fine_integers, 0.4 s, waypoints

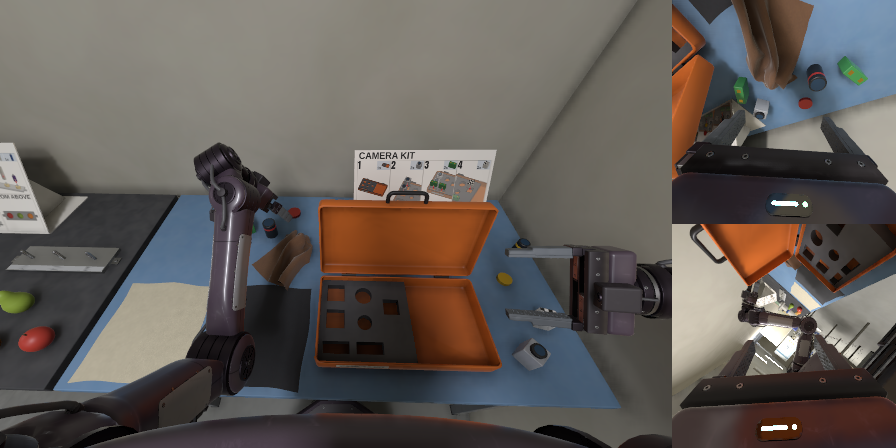R 306 -276 324, 21 93 -29, -70 -6 -71, 85. L 598 173 196, 35 -24 -91, 58 81 0, 110. Base. Head 0 49. Camera 132 -2 662, 66 0 -75, 0 -100 0
30563,-27580,32384,-16660,8658,3508,8533,59789,17300,19555,8309,25886,-1809,11000,0,0,0,-11,8505

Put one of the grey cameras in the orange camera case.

30316,-31454,28525,-16566,13356,3346,8533,59781,17319,19527,8304,25884,-1824,11000,-2,-11,2,4,8519
